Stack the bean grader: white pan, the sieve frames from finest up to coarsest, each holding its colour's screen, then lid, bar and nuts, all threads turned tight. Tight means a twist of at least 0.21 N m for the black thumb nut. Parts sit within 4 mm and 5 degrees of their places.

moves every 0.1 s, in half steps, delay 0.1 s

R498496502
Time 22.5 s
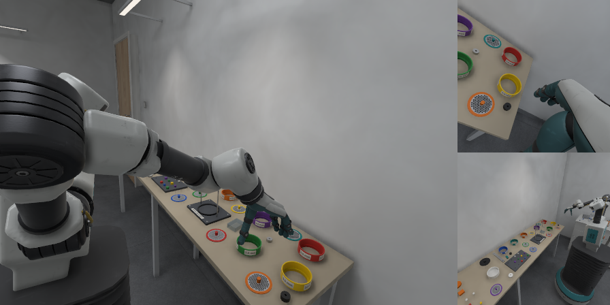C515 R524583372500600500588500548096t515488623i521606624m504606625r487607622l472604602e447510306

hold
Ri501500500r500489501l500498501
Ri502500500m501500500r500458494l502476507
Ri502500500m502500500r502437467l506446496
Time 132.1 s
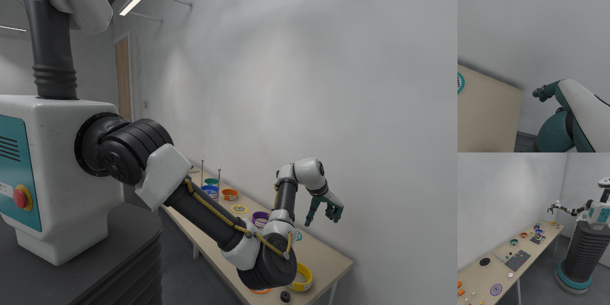C515 R585598419500600500593500536096t515488623i524604625m506606625r490540566l479539559e521579346

hold
hold
hold
hold
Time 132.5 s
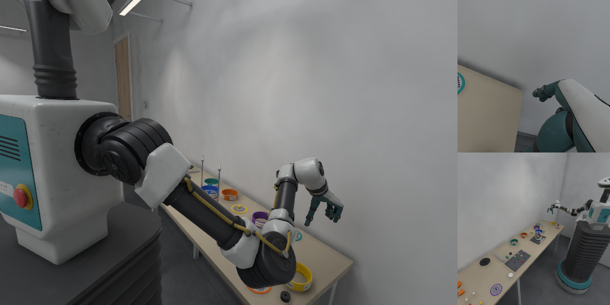C515 R585599418500600500593500536096t515488623i524604625m506606625r490540566l479539559e521579346

hold
R487512494500496500500
R476532484500492500500
R462554472500486500500
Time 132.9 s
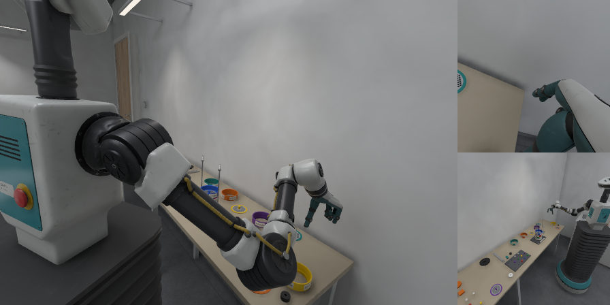C515 R584601418500600500592500538096t515488623i524604625m506606625r490540566l479539559e521579344

R454566467500482500500
R449574464500480500500
R446576466500480500500
R448576468500480500500
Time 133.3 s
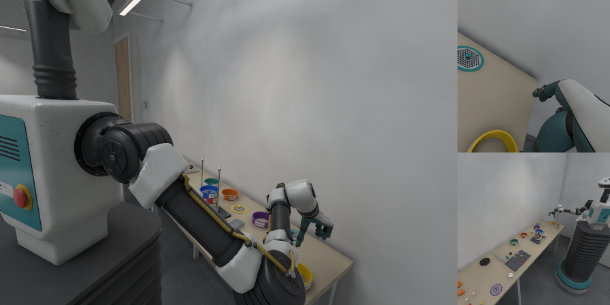C515 R575615411500600500587500549096t515488623i524604625m506606625r490540566l479539559e519577328

R452574471500482500500
R467562479500486500500
R480548487
R492524497
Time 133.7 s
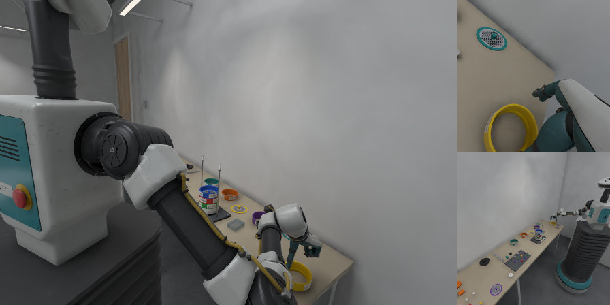C515 R566631405500600500581500559096t515488623i524604625m506606625r490540566l479539559e513579317

hold
R500498502
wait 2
Rt500493498i498503499m498506499
hold
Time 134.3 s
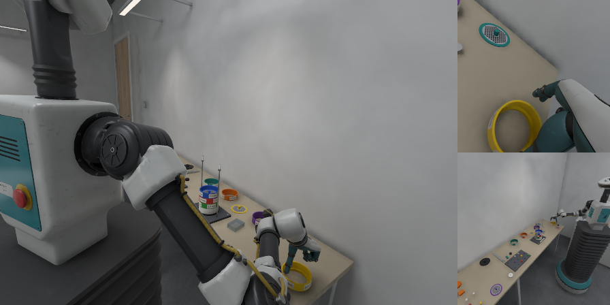C515 R566632405500600500581500559096t515488623i524604625m506606625r490540566l479539559e512580317

hold
Ri499503499m500503500
Rm500502500
Ri500503499
hold
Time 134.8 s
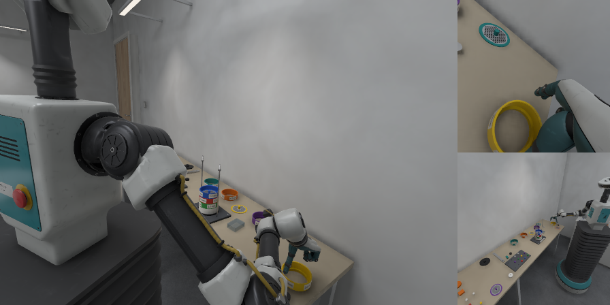C515 R566632405500600500581500559096t515481620i521609623m504613625r490540566l479539559e512580317

Ri500502499
Ri500503499
Ri500504498
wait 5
R498498502
hold
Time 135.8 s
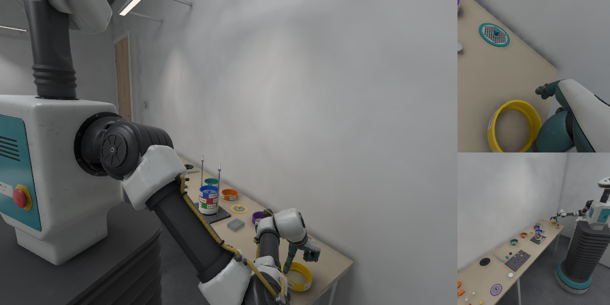C515 R566632405500600500581500559096t515481620i522612622m504613625r490540566l479539559e512580317

hold
hold
R500510502
R500524502
R500538502
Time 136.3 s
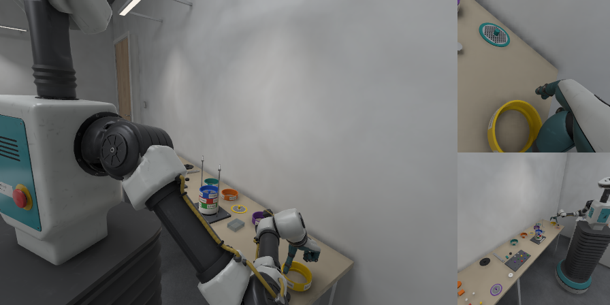C515 R566633405500600500581500559096t515481620i522612622m504613625r490540566l479539559e511581318

R500542502
R498538502
R498524502
R498512500
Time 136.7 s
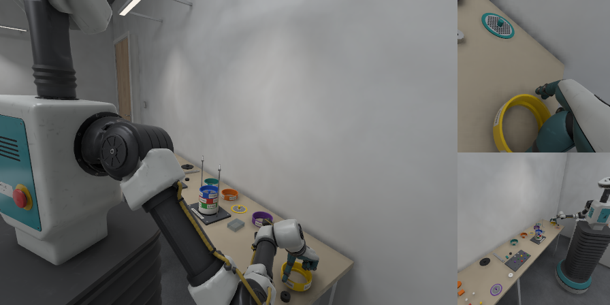C515 R566642406500600500581500559096t515481620i522612622m504613625r490540566l479539559e505588322

R498502500
hold
hold
Rt500511504i502489504m502488501
hold
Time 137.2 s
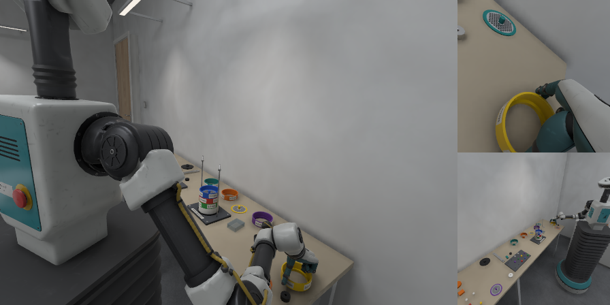C515 R566643405500600500581500559096t515481620i522612622m504613625r490540566l479539559e505588322

Rt500505502i502494502
Ri501500500m501495500
Rm500496500
Rm500496500
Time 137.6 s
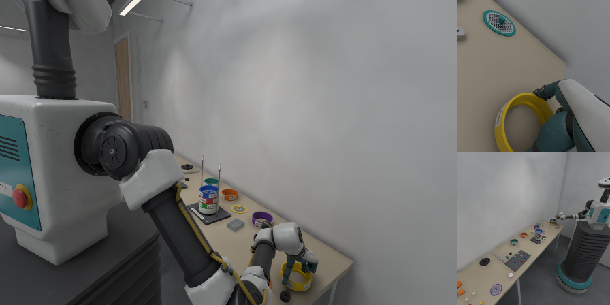C515 R566643405500600500581500559096t515483621i524606624m506600625r490540566l479539559e505588322

Rt500505502i500498501m500499500
Rt500515504i499493502m500495500r500500499l500500499
Rt500525506i499488503m500490500r500500497l500500497
Rt500531506i499485504m500485500l501500497
Rt501530506r500500497
R500498502t501528505m500484500r500500497l501501498
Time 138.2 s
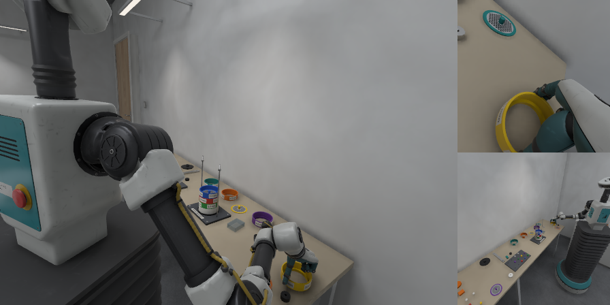C515 R566643405500600500581500559096t515487623i524604625m506601625r490540563l479539557e505588322

R500484500i499485504l500500498
R498462500r500500497l500500498
R499434504t500527505r500500497l500500498
R504410513500502500500
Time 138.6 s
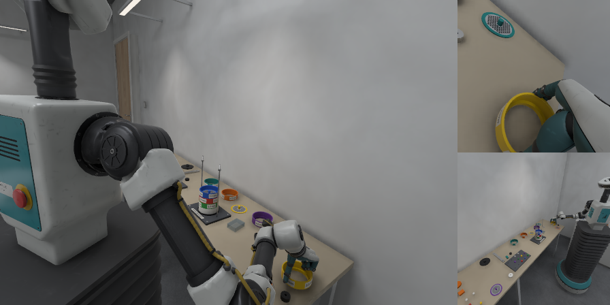C515 R566640405500600500581500559096t515488623i524604625m506600626r490540560l479540554e507586320

R513398524500506500500r500501498l500501498
R523396540500510500500
R529398551500512500500
R528404557500514500500r500501499l500501499
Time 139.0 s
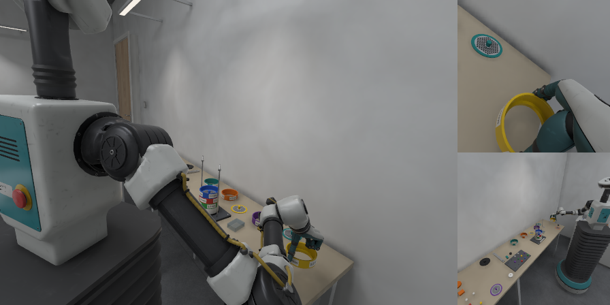C515 R570618411500600500584500555096t515487623i524603625m506599626r490541558l478541552e517578325

R525416552500512500500
R518434543500508500500
R510456528498506500500r499501499
R502478512
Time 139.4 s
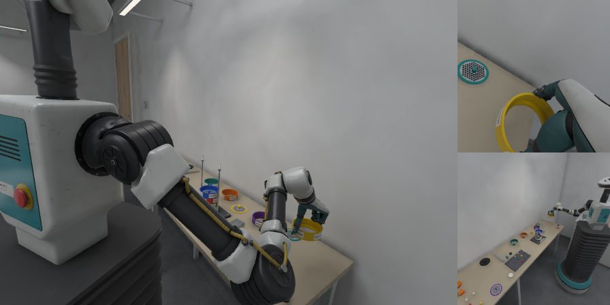C515 R575604420500600500587500549096t515487623i524603625m506599626r490541557l478542551e518581339

hold
hold
hold
hold
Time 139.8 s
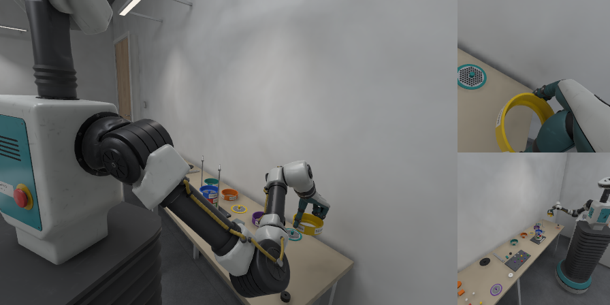C515 R575602422500600500588501548096t515487623i524603625m506599626r490542556l478542551e518582343

hold
B500500503
B502502513
B503504528
B505506542
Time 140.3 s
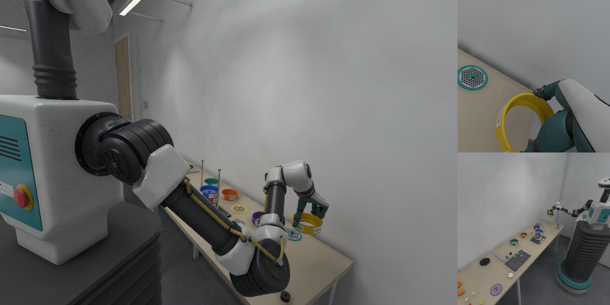C515 R574602424500600500587500549096t515487623i524603625m506599626r490542556l478542551e518582345

B506507553
B508508562
B508509569
B508510573
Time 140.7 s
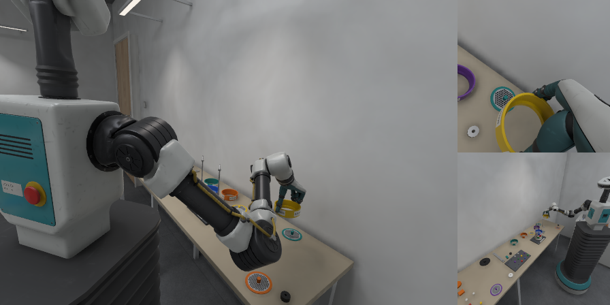C515 R561602451500600500579500562096t515487623i524603625m506599626r490542556l478542551e518582365

B508510574
Ri498487503m501485500r500501499 B508509569
B507508563
R498496498502500500500 B506507555
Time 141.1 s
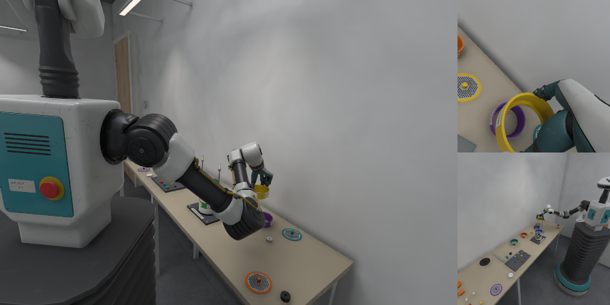C515 R533602490500600499562500579096t515487623i524603625m506599626r490542556l478542551e510582398

B505506544
B504504531
B502502517
R500496498
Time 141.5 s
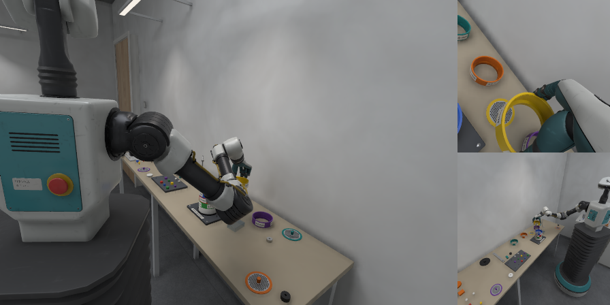C515 R515602506500600500552500586096t515487623i524603625m506600626r490543556l478542551e506582409

hold
hold
hold
hold
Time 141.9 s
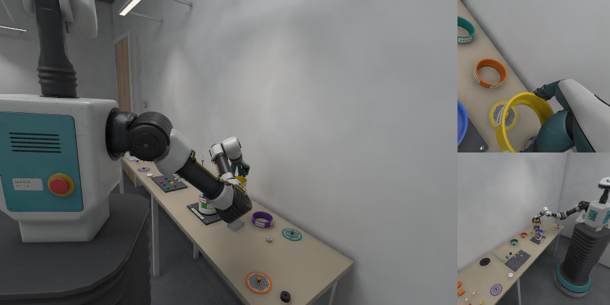C515 R516602506500600500552500586096t515487623i524603625m506600626r490543556l478542551e506582409

R479492517500504500500
R461490533500510500500
R440488538500514500500
R427488532500514498500
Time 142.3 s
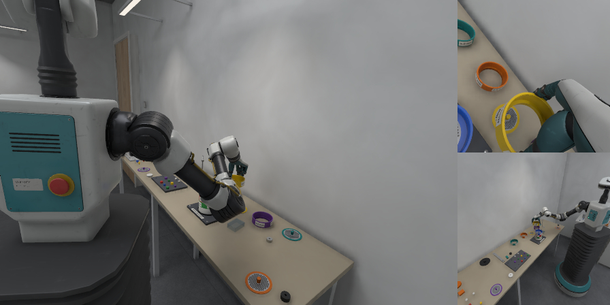C515 R512601509499600500554500584096t515487623i524603625m506600626r490543556l478542551e499585415

R409492513500516498500
R398496493500516500500t501526505i498487503m501484500
R402502480500516500500
R417506476500512500500
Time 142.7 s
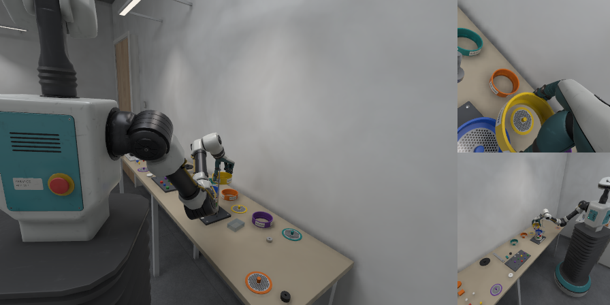C515 R492600513500600500564500577096t515487623i524603625m506600626r490543556l478542551e470594425

R444514480500508500500
R469520487500506500500
R487526494
R494528497
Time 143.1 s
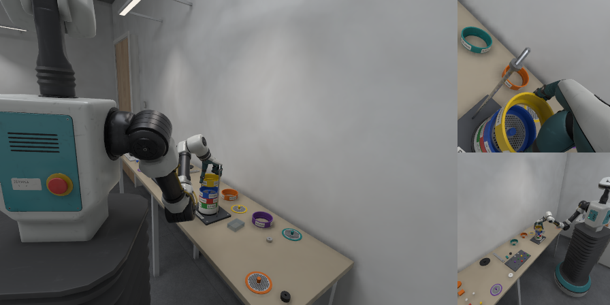C515 R482603509500600501569500573096t515487623i524603625m506600626r490543556l478542551e462597423

R498516498
hold
hold
R498496498
hold
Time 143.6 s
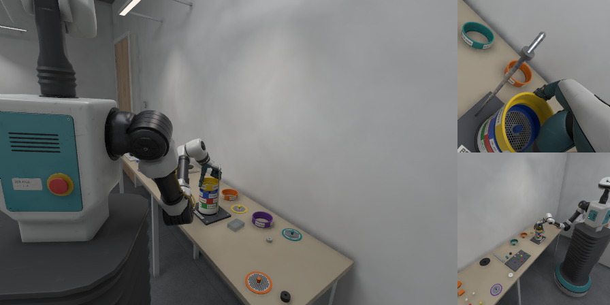C515 R482608509500600500569500572096t515487623i524603625m506600626r490543556l478542551e461598421

R499496496
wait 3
R500500498
R502504498500500498500t499526505
R502510498
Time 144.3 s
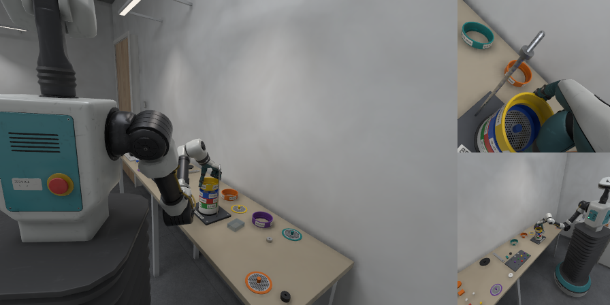C515 R482608509500600500569500572096t515487623i524603625m506600626r490543556l478542551e461599421

R498514498
R496514497
R496510497
hold
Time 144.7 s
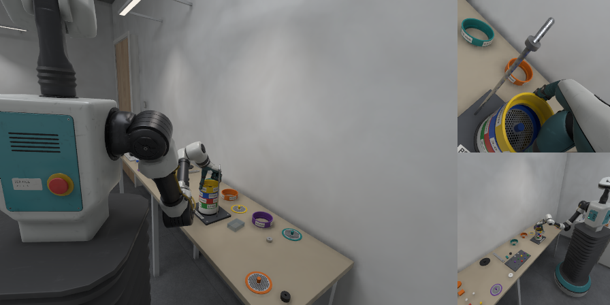C515 R482611509501600500569499572096t514487623i524603625m506599626r490543556l478542551e461599419

hold
hold
Rt503497499i501507497m500511498
Rt503495498m501511498
Rt503494498i502508497m501511498
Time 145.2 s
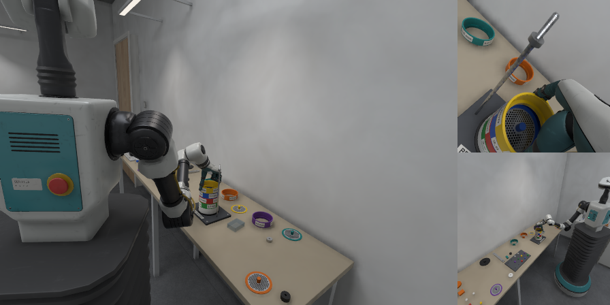C515 R482612509501600500569499572096t515487623i524604625m506601626r490543556l478542551e461599419

R498498498i501509496m500508499
Ri499505498m498504500
Ri497502499
Rm498500500
